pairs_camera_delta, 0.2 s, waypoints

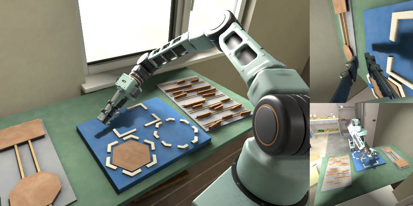R -192 57 840, -58 78 -21, 29 45 85, 22. Base. Camera 620, 4 -83 -55

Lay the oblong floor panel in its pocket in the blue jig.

position x=-60 y=-9 z=+8 rotation rx=+0.5 ry=+5.1 rz=+5.0 | base forward=+0 left=+0 turn_left=+0.0
